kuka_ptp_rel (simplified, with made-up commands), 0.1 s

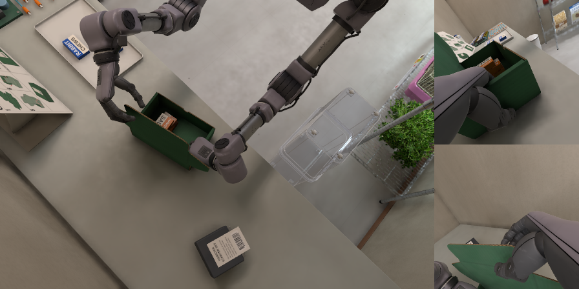R joints 47 -3 84 44 -85 29, 677 -66 1137, -11 81 -58, 99 13 0, 31, tips 15 22 125, 22 68 126, 5 69 126, -13 68 122, -34 74 110. L joints 39 -4 63 42 -102 -74, 564 107 867, -12 -11 -99, -3 99 -11, 3, tips 17 -39 122, 21 -58 125, 5 -56 124, -12 -55 121, -30 -57 109. Torso joints 477. Base. Camera 874 239 1961, -31 -9 -95, -62 77 13

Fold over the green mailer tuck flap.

R: GRIP(21.2)
R: SET_thumb({thumb_x 0.0, thumb_y 1.7, thumb_z 0.0})
R: SET_index({index_x -0.2, index_y -2.0, index_z 0.0})
R: SET_middle({middle_x 0.0, middle_y -2.1, middle_z 0.0})
R: SET_ring({ring_x 0.2, ring_y -1.9, ring_z 0.0})
R: SET_little({little_x 0.2, little_y -1.5, little_z 0.0})
L: GRIP(0.0)
